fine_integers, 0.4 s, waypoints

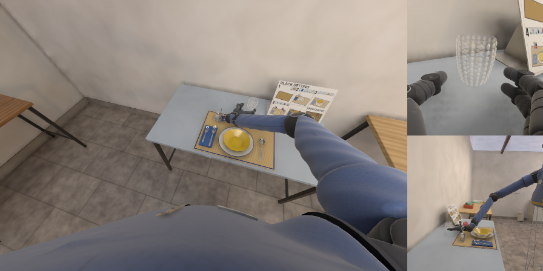R 1048 -325 50, 72 -67 -21, -68 -73 0, 95, tips 0 -60 177, 15 58 178, -15 58 178. Base. Head 4 55. Camera 130 0 911, 56 5 -82, 7 -100 0
104763,-32533,4999,19882,-7804,16101,9539,0,-5982,17678,1517,5811,17818,-1517,5805,17789,0,0,0,749,9643

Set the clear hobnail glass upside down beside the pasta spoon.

107453,-35008,4104,19887,-7814,16219,9531,0,-5959,17677,1517,5787,17818,-1517,5735,17789,17,10,-3,733,9643
